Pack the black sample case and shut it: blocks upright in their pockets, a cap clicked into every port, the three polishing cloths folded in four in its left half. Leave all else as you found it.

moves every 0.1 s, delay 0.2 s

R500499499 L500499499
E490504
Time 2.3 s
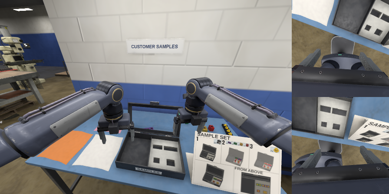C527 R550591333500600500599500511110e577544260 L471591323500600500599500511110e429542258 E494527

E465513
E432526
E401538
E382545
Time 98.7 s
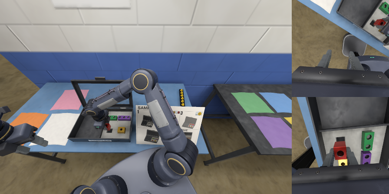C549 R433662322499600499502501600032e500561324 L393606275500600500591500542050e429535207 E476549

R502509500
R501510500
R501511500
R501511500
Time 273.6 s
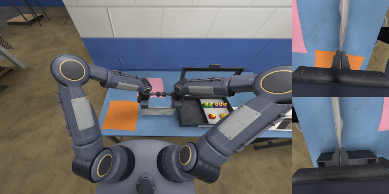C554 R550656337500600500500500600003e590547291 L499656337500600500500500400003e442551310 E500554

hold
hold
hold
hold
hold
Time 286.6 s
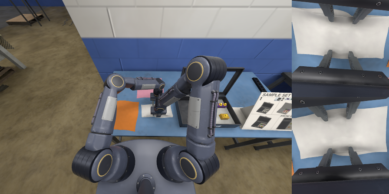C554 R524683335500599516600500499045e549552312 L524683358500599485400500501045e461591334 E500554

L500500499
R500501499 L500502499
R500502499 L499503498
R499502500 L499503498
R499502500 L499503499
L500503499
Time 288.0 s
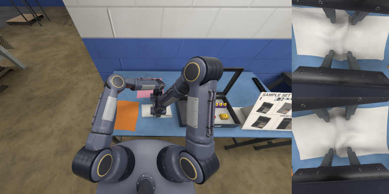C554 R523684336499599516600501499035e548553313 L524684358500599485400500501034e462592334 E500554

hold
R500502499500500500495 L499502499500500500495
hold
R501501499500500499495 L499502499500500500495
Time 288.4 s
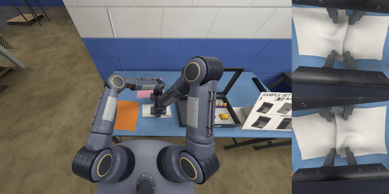C554 R523684336500599515600501499024e548553313 L524684358500599485400500501024e462592334 E500554

hold
R500502499500500500494 L499502498500500500494
hold
R501501499500500500496 L499502499500500501496
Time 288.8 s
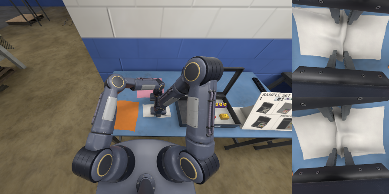C554 R523684336500599515600501499014e548553313 L524684358500599485400500501014e462591334 E500554

hold
R501502499500500499496 L500503498499500500495
hold
hold
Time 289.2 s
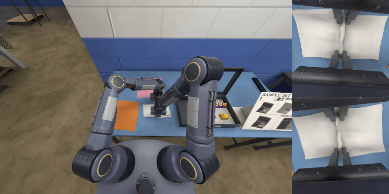C554 R524684336500599516600500499006e548553313 L524684358500599484400500501005e462592334 E500554

L500502499
hold
hold
R501501499
hold
hold
R500502498
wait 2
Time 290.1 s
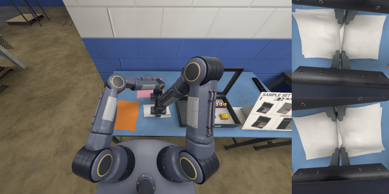C554 R524684336500599515600500499006e548553313 L524684358500599484400500501005e462592334 E500554

hold
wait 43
R501501499
R501500499 L499501498
R500499499 L499500498
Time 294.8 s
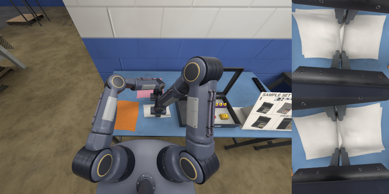C554 R524684336500599516600500499005e548553313 L524684358500599484400500501005e462592334 E500554

R500497498 L500498499
R500495498 L500496499
R500494499 L500494499
R500493499 L500493499
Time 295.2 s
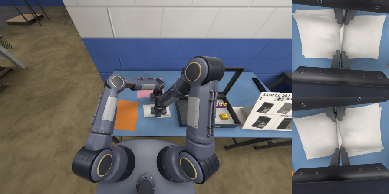C554 R524683335500599515600500499005e549552312 L524683357500599484400500501005e462591334 E500554

R500492499 L500491499
R500490499 L500489499
R500487499 L499487499
R499485498 L499485499
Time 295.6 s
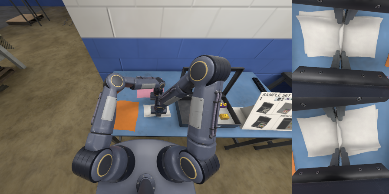C554 R524679336500599515600500499005e552550310 L524680357500599484400500501004e461589333 E500554

R499483499 L500483499
R500482499 L500482499
R500482499 L499481499
R500483499 L499482499
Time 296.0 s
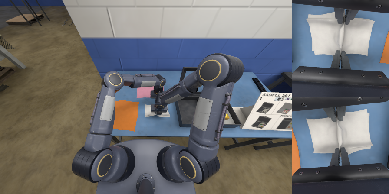C554 R524672335500599515600500499005e557547305 L524673357500599484400500501004e460585332 E500554

R499482499 L500481500
R499482499 L500482499
R500482499 L500482499
R500482499 L499482499
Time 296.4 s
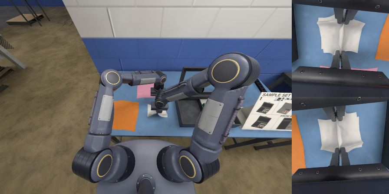C554 R524664335500599515600500499005e562543300 L524664357500599484400500501004e459581331 E500554

R500482499 L499482499
R499482499 L500482499
R499482499 L500482499
R499485499 L500484499
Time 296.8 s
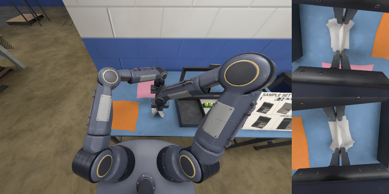C554 R524657335500599516600500499005e566541295 L524657357500599484400500501004e459577329 E500554

R500487499 L499486499
R500491499 L499491499
R499494499 L499494499
hold
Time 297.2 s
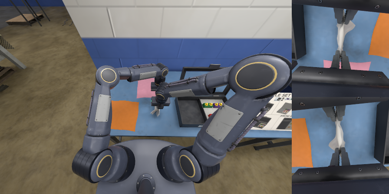C554 R524651336500599515600500499005e568539291 L524652357500599484400500501004e458575328 E500554

R500499499
hold
hold
hold
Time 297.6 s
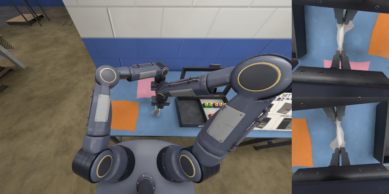C554 R524651335500599515600500499005e568539291 L524651357500599484400500501004e458574328 E500554

R499499499
hold
hold
hold
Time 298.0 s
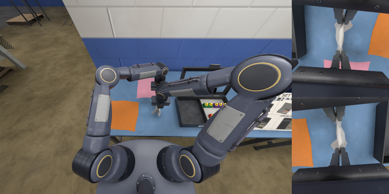C554 R524651335500599515600500499005e568539291 L524651357500599484400500501004e458574328 E500554

hold
hold
hold
hold
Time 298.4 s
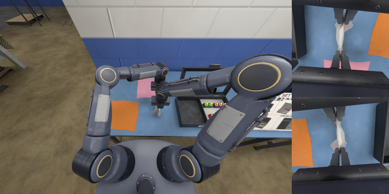C554 R524651335500599515600500499005e568539291 L524651357500599484400500501004e458574328 E500554

hold
hold
hold
hold
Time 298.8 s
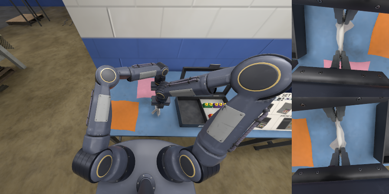C554 R524651335500599515600500499005e568539291 L524651357500599484400500501004e458574328 E500554

hold
hold
hold
hold
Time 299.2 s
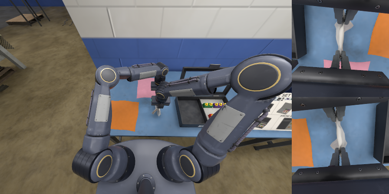C554 R524651335500599515600500499005e568539291 L524651357500599484400500501004e458574328 E500554

hold
hold
hold
hold
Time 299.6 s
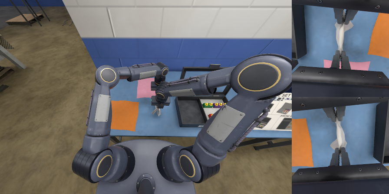C554 R524651335500599515600500499005e568539291 L524651357500599484400500501004e458574328 E500554

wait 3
R500496499 L500496499
R500492499 L500492499
R500486499 L500486499
R500481499 L500481499
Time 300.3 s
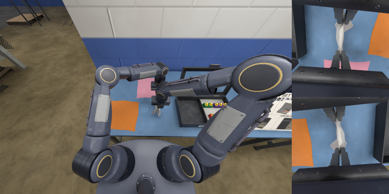C554 R524649335500599515600500499005e568538290 L524650357500599484400500501004e458574328 E500554

R502479498500497500500 L500478498501497500500
R505479497500494500500 L501479497501494500500
R509481497500490499500 L502481496500490499500
R512485497501487498500 L502485495500487499500
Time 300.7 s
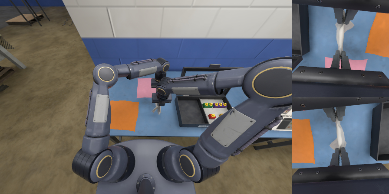C554 R525641335499599516600500503005e572536283 L524641357501599485400500497004e458570325 E500554

R515488496501484498500 L502487495500484499500
R516489496500482499500 L503488494500483498500e493493496
R517490497500482499500 L504489493500482498500e493493496
R518491498501483498500 L505491493501482498500
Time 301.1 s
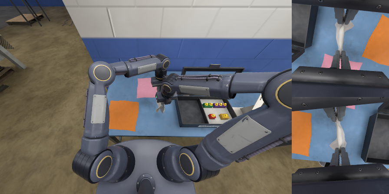C554 R531635334498599516597498526005e577535276 L526635355506599486403502475004e456566323 E500554

R519493498501483498500 L507493492501483498500
R521494498501482498500 L509495492501483498500
R522496499501483498500 L510496493501483498500
R523498500501483498500 L512497492502482498500
